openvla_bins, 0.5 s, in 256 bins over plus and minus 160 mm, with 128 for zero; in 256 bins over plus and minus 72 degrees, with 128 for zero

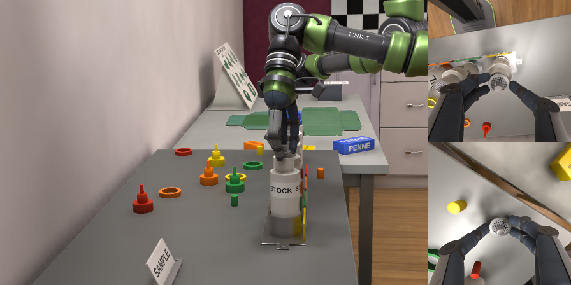R 204 17 1875, 6 97 25, 89 -16 43, 30, tips 0 -24 146, 12 23 147, -12 23 146. L 133 12 1240, 8 96 25, -38 27 -89, 30, tips 0 24 145, 12 -24 147, -12 -23 146. Base. Camera 483, -3 -97 -23

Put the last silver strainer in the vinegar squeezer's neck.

120 114 109 128 120 126 32 128 128 128 128 128 128 128 128 128 128 133 130 128 128 128 55 128 129 128 128 126 129 128 127 129 128 128 128
